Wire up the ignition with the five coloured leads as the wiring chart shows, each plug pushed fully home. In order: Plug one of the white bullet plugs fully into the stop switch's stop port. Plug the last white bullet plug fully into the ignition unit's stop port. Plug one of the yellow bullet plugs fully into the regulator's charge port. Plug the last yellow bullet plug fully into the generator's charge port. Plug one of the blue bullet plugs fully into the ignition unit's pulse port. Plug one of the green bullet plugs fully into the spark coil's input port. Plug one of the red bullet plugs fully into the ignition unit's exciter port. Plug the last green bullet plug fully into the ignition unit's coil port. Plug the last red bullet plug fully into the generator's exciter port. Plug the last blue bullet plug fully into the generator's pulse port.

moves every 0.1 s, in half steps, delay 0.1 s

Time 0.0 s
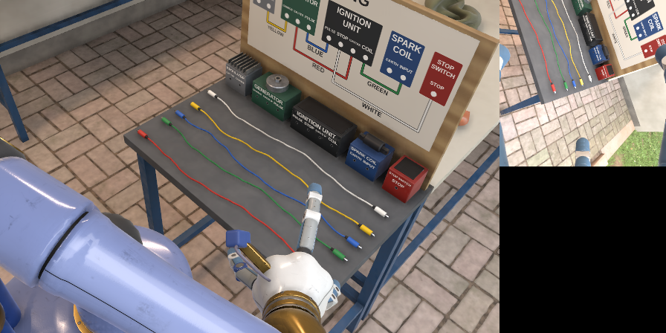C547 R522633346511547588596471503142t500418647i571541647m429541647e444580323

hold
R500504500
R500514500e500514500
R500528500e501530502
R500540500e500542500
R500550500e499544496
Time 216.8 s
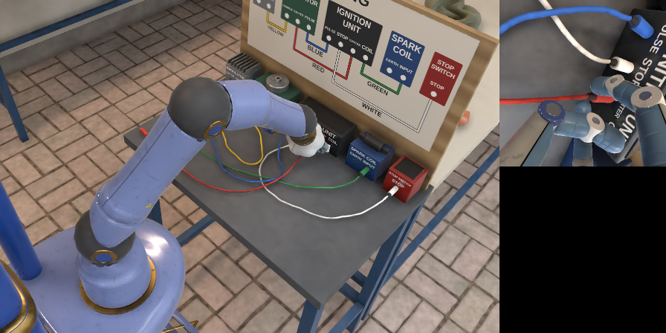C547 R548718479522581554567447552024t500528603i514508647m486508647e487621398

Ri493496498m507496498
Ri492495497m505497498
Ri489494495m509495496
Ri486493493m512493494
Ri485493491m514494493
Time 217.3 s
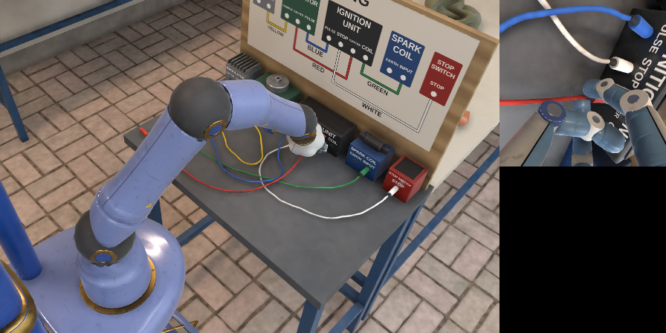C547 R548718479522581554567447552016t500528603i509504647m491504647e487621398

Ri484493490m516494491
Ri483495490m517495490
Rt500500497i482496490m518496490
hold
R498498499
R500494500
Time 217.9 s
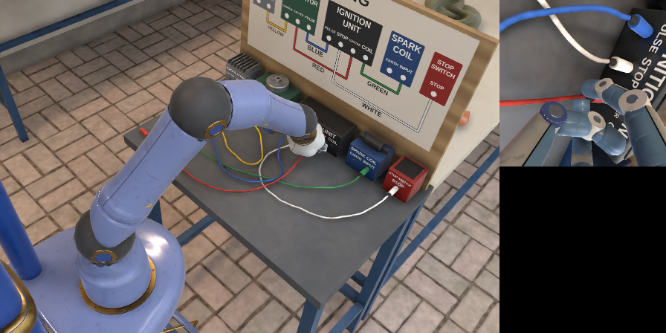C547 R549718479522581554567447552015t500528600i508503647m492503647e487621398

R504492501
R510492506
R514496513
R514498515
R516498514t500500503i495508500m506507500
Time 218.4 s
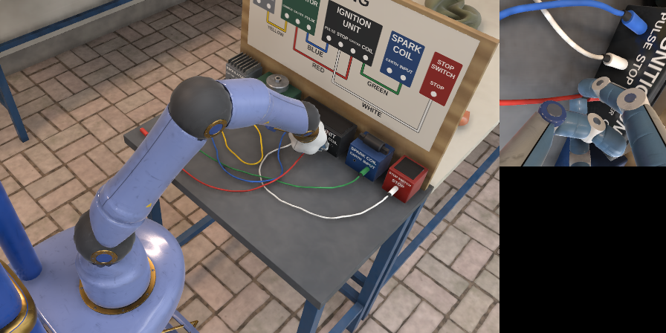C547 R550717481522582554567448552014t500528600i508498645m491499645e488621399

R514498513t500500502i495512500m507511500
R514498513t500500499i496513500m506512500
R511498510i495513500m507511500
R511498510i494512501
Ri494512502m506512501
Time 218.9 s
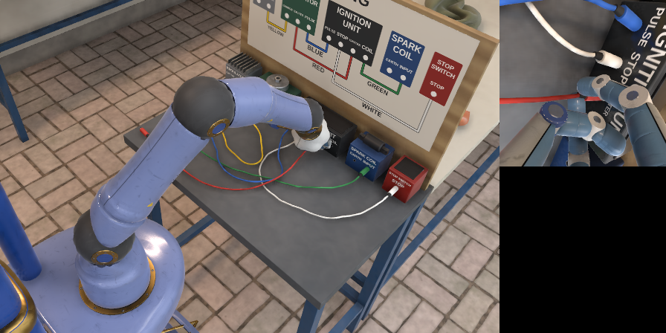C547 R551717482522582553568448552015t500528600i510497644m492497645e489622400

hold
hold
R508500506
R505500505
R502500501
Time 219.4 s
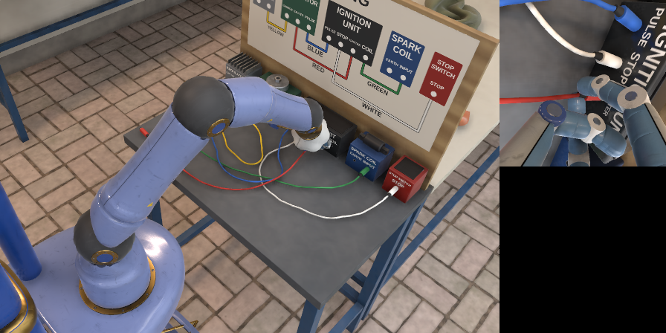C547 R551717482522582553568448552015t500528600i509497645m492498645e489622400

R502500499
R502500499
hold
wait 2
Rt500500501i507504500m493504500
hold
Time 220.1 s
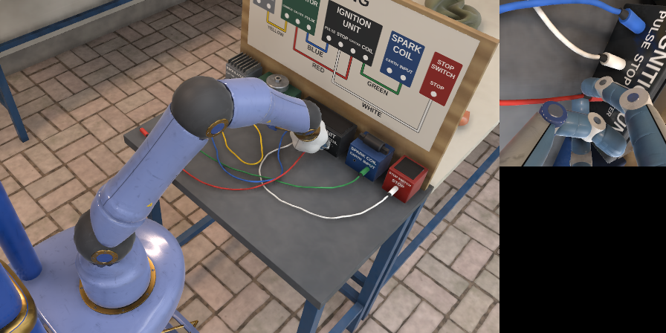C547 R550717481522582553568448552015t500528600i510502647m492502646e488621399

Rt500500502i507505500m493505500
Ri506506499m493505499
Ri505505500m495504500
Ri501503501m498503501
Rt500500498i498501501
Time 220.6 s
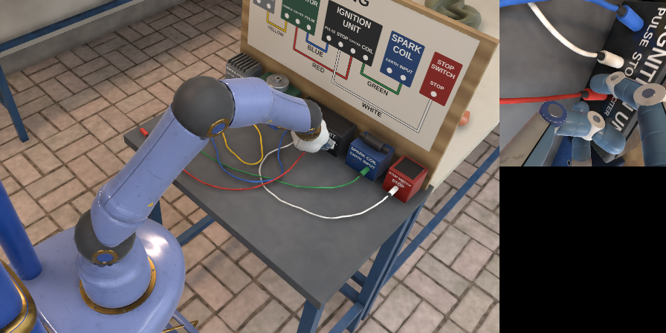C547 R551717482522581554567447552029t500528602i519508646m482508645e488622400

Rm502500501
Ri498500500
Rm501500500
hold
Rt500500501
R500496500t500489517i486492486m514492486
R495478495t500467531i490495486m509495486
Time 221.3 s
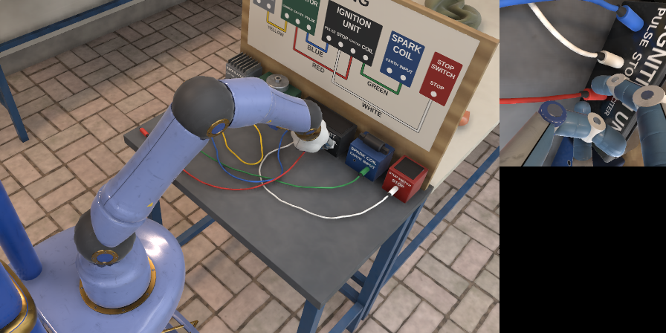C547 R551717482522581554567447552028t500528600i517509647m483509647e488622400

R487460491500498500500t500465526i499500489m501500489
R473456491498488499500t500470515i510506496m490506496
R458464497497476497500t500476510i510508498m490508498
R440478507495468497500t500483505
R428494517495464497500t500491501
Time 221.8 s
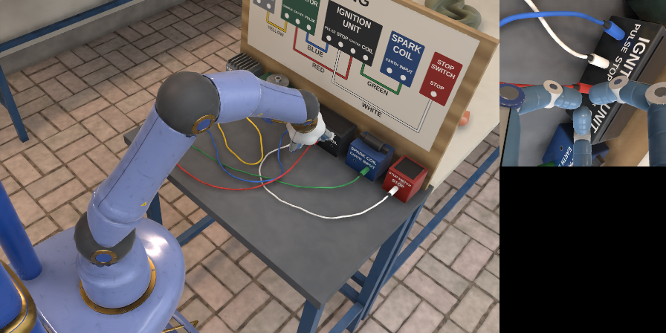C547 R544708480518582555560447560020t500484632i517509633m483509632e481617396

R423502520495462497500m499501500
R422502518497462497500e493496489
R421502521497462497500e494496491
R423502520497462497500e493496498
R423502520497462497500e492496500
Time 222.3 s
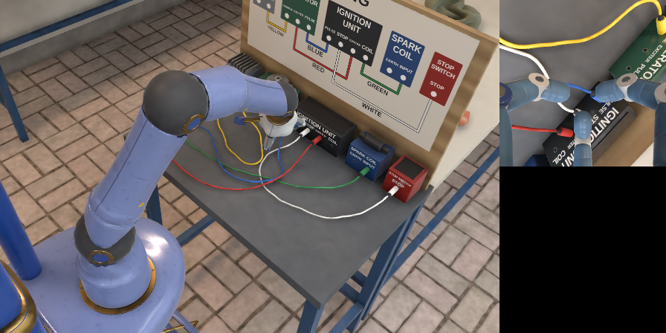C547 R524708484504583555536447577028t500478633i519511633m481511633e478615394

R425502520497464497500e494498502
R423502520497464495500
R423502520498462494500
R421502521499462496500
R423502520499464496500
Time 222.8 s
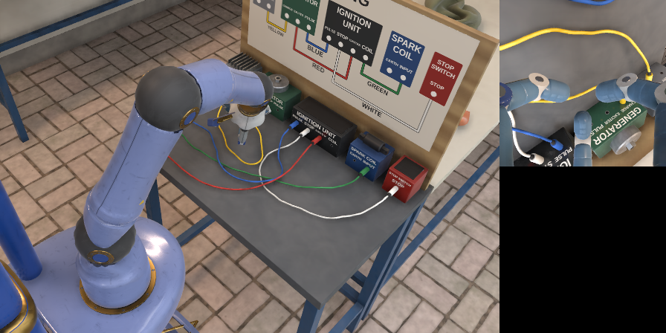C547 R501709490488585552502448585028t500478633i519511633m481511633e476614395

R423502520498462494500
R423502520500462494500
R423502520501464496500
R423502520501464496500
R423502522501462496500
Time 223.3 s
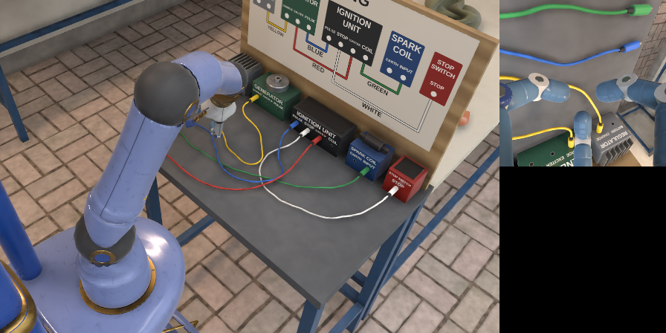C547 R479709495476586545471449581028t500478633i519511633m481511633e475614399

R423502522501462496500
R423506520501464496500
R428514519503466495500
R450524515503470497500
R471530509501476498500
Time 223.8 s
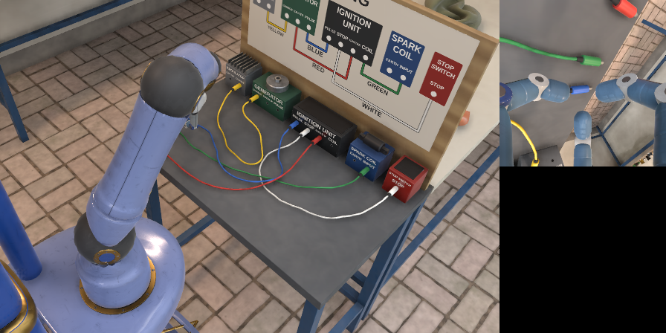C547 R461711499467587538445450567028t500478633i519511633m481511633e477616405

R488520503
R496506499500496500500
R499500498
hold
hold
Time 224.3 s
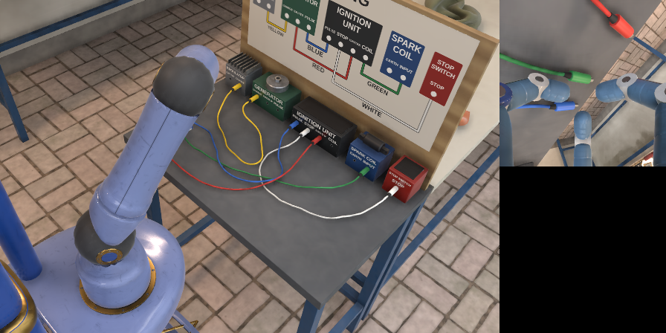C547 R456715500464587534437450560028t500478633i519511633m481511633e480619408

hold
hold
R502498501
hold
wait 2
Rt500509506
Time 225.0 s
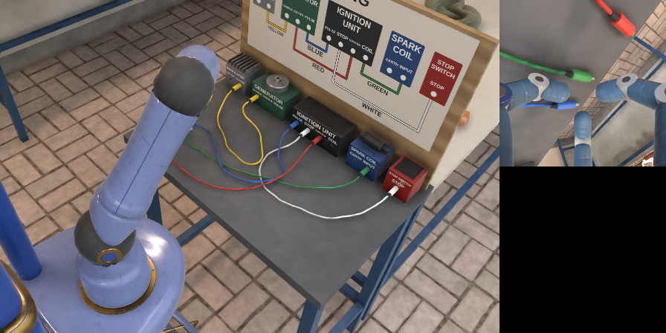C547 R457715500464587534438450560028t500478633i519511633m481511633e480619408

Rt500512503
Rt500519493
Rt500521489
Rt500519487
Rt500518485
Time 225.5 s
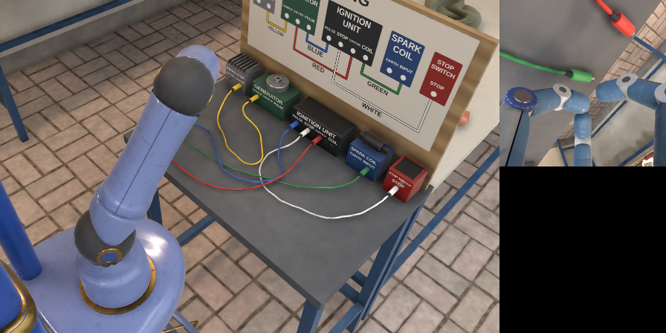C547 R457715500464587534438450560017t500505626i519511633m481511633e480619408

Rt500516484
Rt500515483
Rt500512485
hold
hold
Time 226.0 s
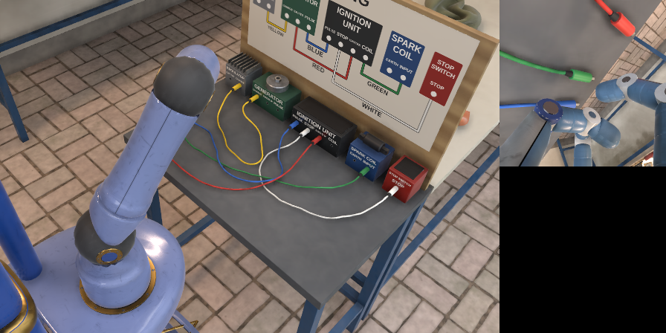C547 R457715500464587534438450560031t500526603i519511633m481511633e480619408

R498516499
R496532499t500501500
R498540501t500500501
R500538500502502499500t500500502
R499532498
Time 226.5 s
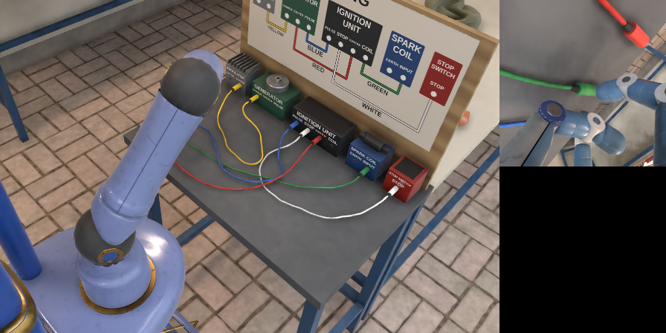C547 R456723500464586535438450560032t500528602i519511633m481511633e484622411

R499522498
R500510500
hold
hold
Ri493496502m507496502
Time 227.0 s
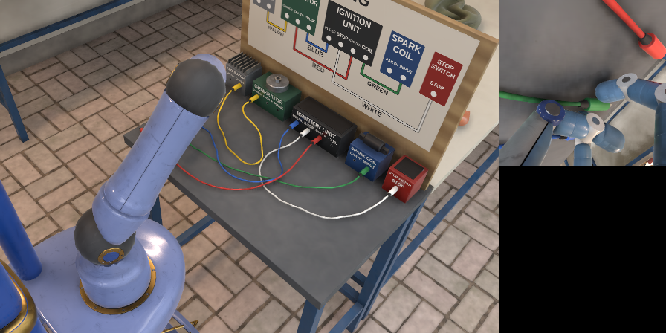C547 R456726500464586535438450560032t500528603i519511632m481511633e485623413

Ri491495499m509495499
Ri491495498m509494497
Ri490494495m511493494
Ri490493495m510493494
Ri490493494m511494492
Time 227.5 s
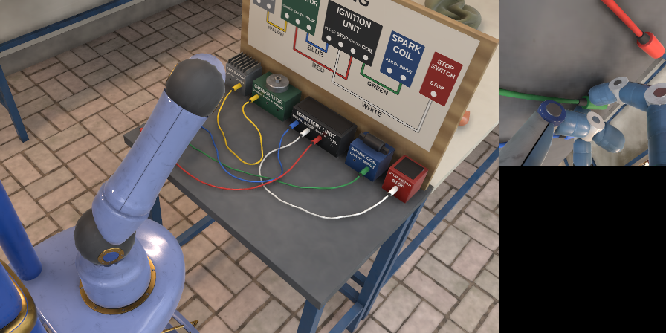C547 R456725500464586535438450560022t500528603i513507633m488506632e484623412

Rt500500498
Rt500500497i490495494m511496493
Rm511498494
hold
Ri490495494
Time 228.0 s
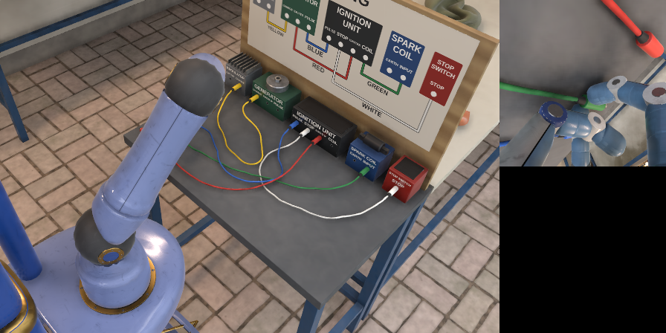C547 R456725500464586535438450560020t500528600i513506633m488504632e484623412

Rt500500501m510498494
R501502498
R499486496
R500468492
R506456474500504500500
R513450453501510502500
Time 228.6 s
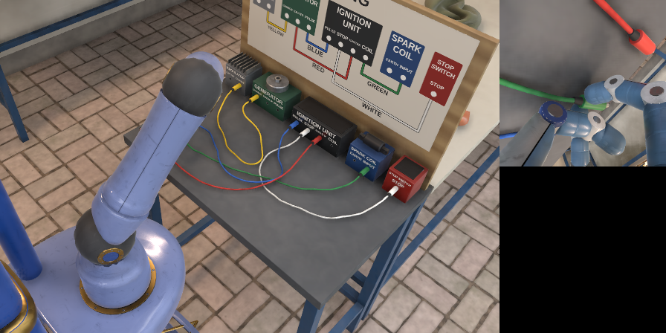C547 R456722499464587535438450560019t500528601i513503632m489503632e483621410

R520448435501522504500t500500499
R526452427503530503500
R529462430503530503500
R531474442502526506500
R534478448500526506500t500500501e467492438
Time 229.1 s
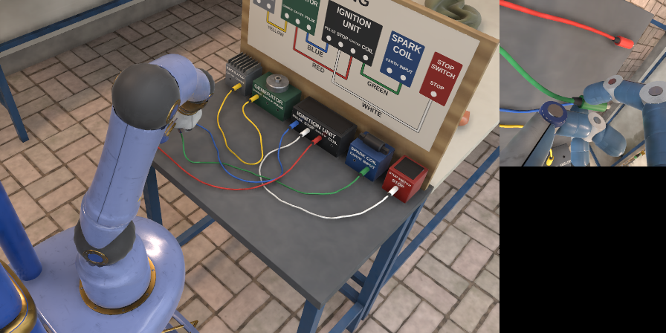C547 R463709482472585545454447571019t500528600i512503632m489503631e464609387

R547474440502530506500t500500502e493502419
R560470437502534506500e495508410
R571472438502536508500e490510420
R576478443502538508500e484508438
R581484448502538506500e483504459
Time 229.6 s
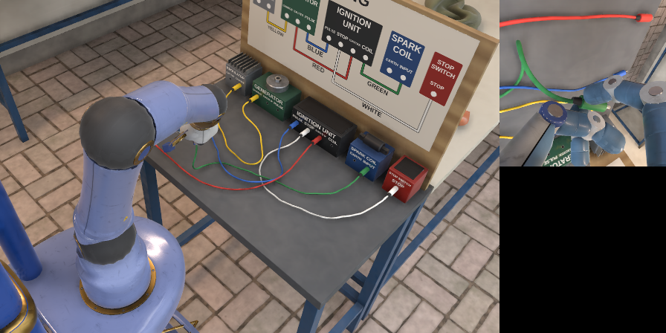C547 R477702469481583553478444580019t500528602i512503632m489502631e462611370

R585490455500538506500e486502479
R590498466500538506500e494500502
R595506475500538506500e504496522
R596514487500538506500e514494540
R596522496500538506500
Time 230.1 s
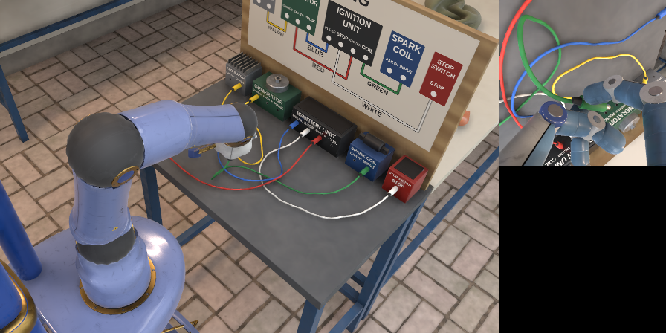C547 R503701458496581558513443581019t500528602i512503632m489502631e461611368

R594528504500538506500
R594530511500538506500
R591534518498538507500
R590536520498538507500
R589536524498538507500
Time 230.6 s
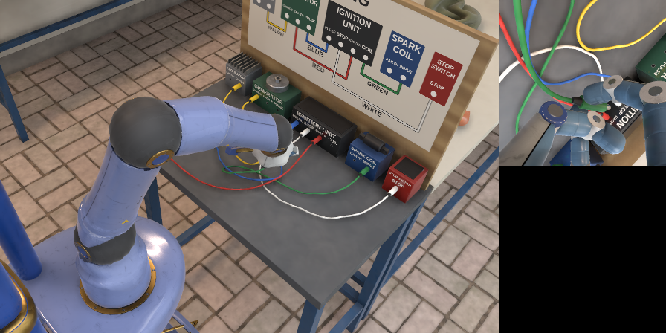C547 R528709461508582556544446572019t500528602i512503632m489502631e476614377

R584536528498538507500
R576536536498536507500
R566534541499530504500
R549526537499518502500
R532518529
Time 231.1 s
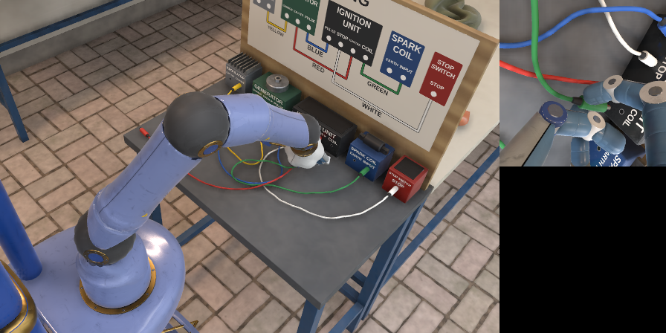C547 R547718469517584551566451557019t500528602i512503632m489502631e488620388

R517510516
R506504507
hold
R500500500499502498500
hold
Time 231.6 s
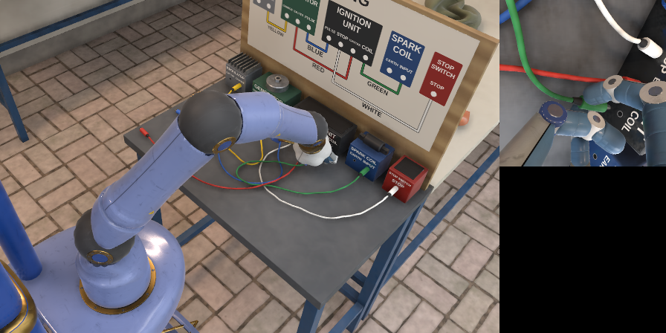C547 R551721473519584550568452555019t500528602i512503632m489502631e492623393

hold
R509500504
R518500506
R521500509
R521500509500502500500
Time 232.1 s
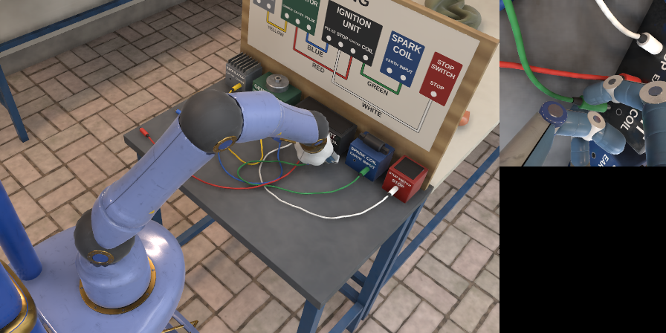C547 R554721474520584550568452555019t500528602i512503632m489502631e493624394

R517500510
R513500511
R510500508
R508500506
R505500505
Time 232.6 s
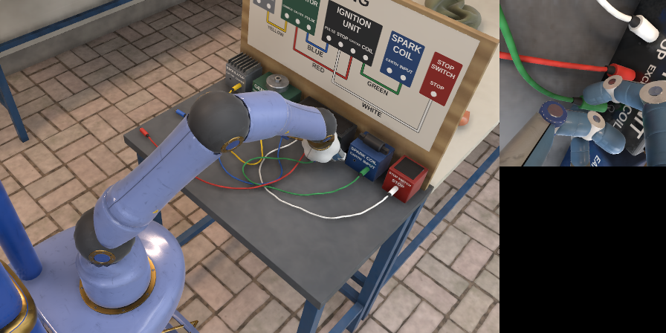C547 R558721476520584550569452554018t500528602i512503632m489502631e495626396

R503498505
R503496503503500497500
R502494501505502497500
R504492499505502497500
R504492501505502497500
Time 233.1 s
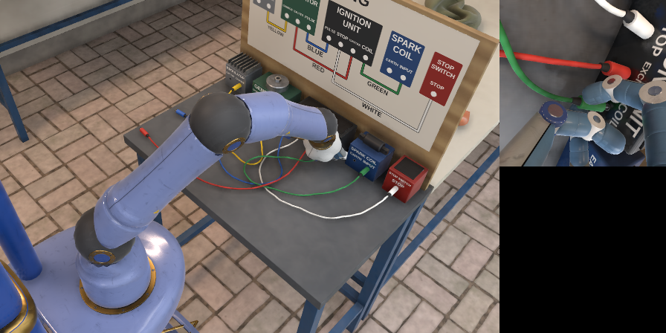C547 R558720477521583551569450553018t500528602i512502631m489501631e495626396

hold
R502496501501500498500
hold
hold
R503500503
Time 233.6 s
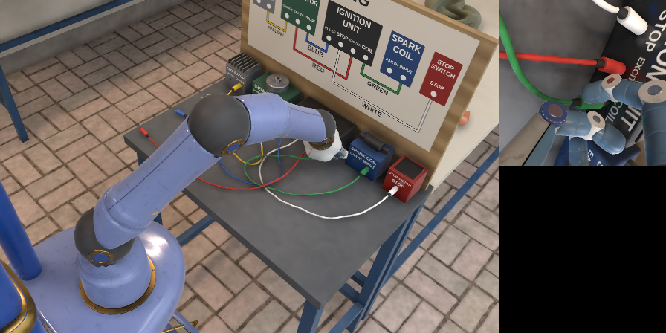C547 R559719477523582553568447551018t500528602i512501631m489500631e495626395

R505498505
R508498506
R508498506
hold
hold
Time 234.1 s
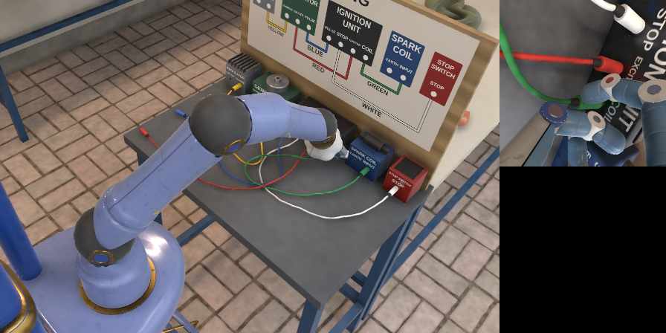C547 R560719478523582553568447551019t500528602i512500630m489499630e495626395

R502500499
R499500498
R499500498
hold
hold
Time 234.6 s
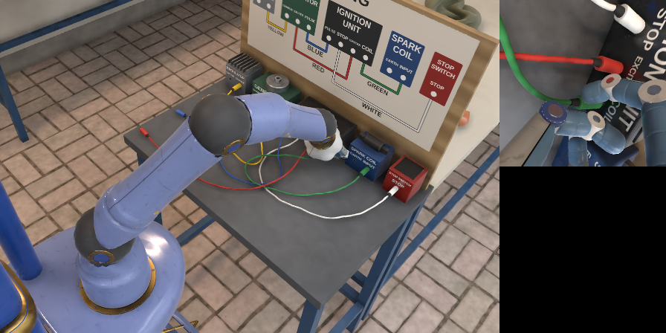C547 R559719478523581553568447551018t500528602i512500631m489500631e495626395

Rt500500498i510506504m489507505
Ri511512508m489512508
Ri510514508m490514508
Ri499504504m501504504
Rt500500501i493497502m507497502
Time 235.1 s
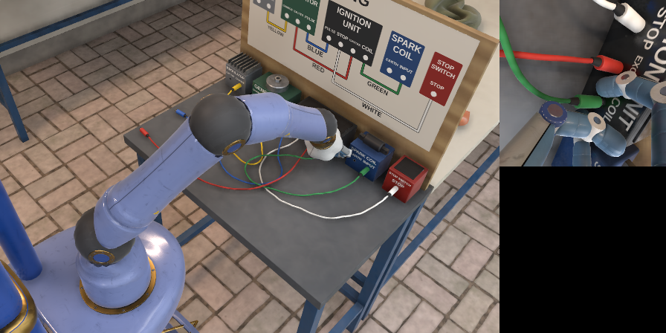C547 R560719478523581553568447551035t500528600i522512639m479512638e495626395

Rt500500502i493495502m507495502
Ri494496502m506496502
Ri497498503m502499503
Rt500500501i499500503m500500503
Ri502501504m498501504
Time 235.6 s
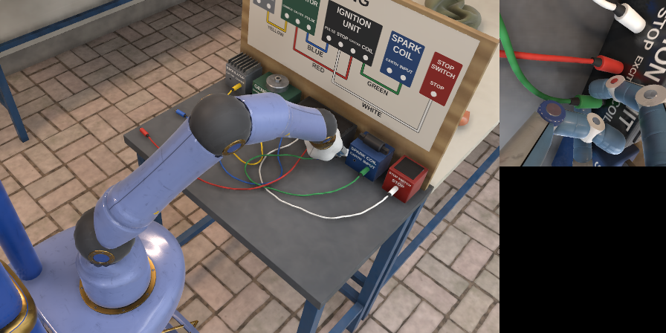C547 R560719478523581553568447551024t500528602i514508643m487508642e495626395

Ri503502503m497502503
Rt500500498m498501502
R499498498i501501501m499501501
R491496490
R482494480500498500500
R480492478
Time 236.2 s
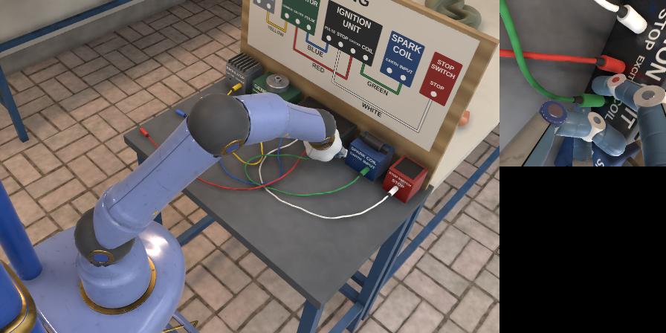C547 R558719476523581553568447551029t500528600i517510646m484510646e495625394

R483490482t500500501
R491492488500498500500t500500502
R497498495
hold
hold
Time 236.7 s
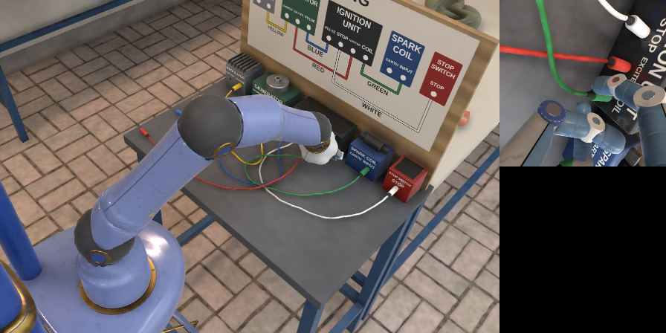C547 R556717473523581554567447552029t500528602i517510646m484510646e492623390

Ri493496500m507496500
hold
Ri492495499m508495499
Ri493496499m507496499
Ri491495498
Ri490495497m508496498
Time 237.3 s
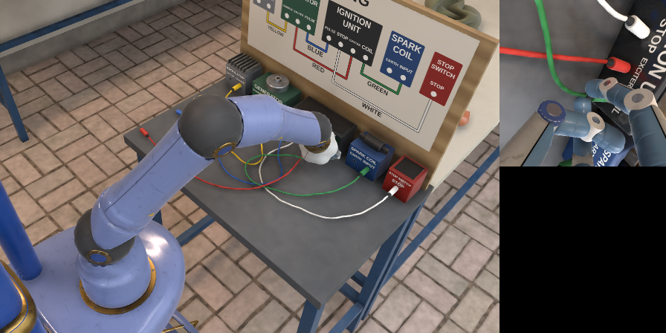C547 R556717473523581554567447552017t500528603i510505647m491505647e492623390

Ri488494495m511495496
Rt500500498i485493492m515495493
Rt500500497i484494490m517495490
Ri484496491m517497491
Ri484498492m517499491
hold
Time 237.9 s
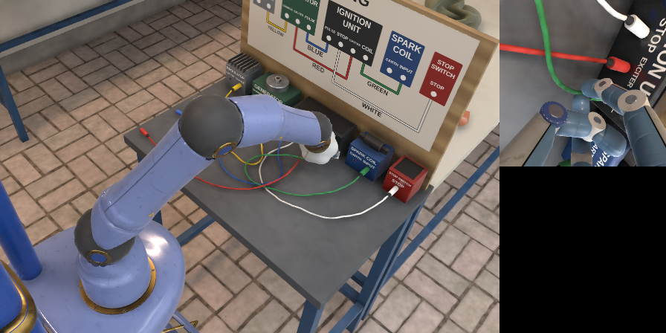C547 R556717473523581554567447552015t500528599i508504648m492503647e492623390

R500500500
R508498506
R518496514
R521496515
R519496516
R517496516i495510499m505510500
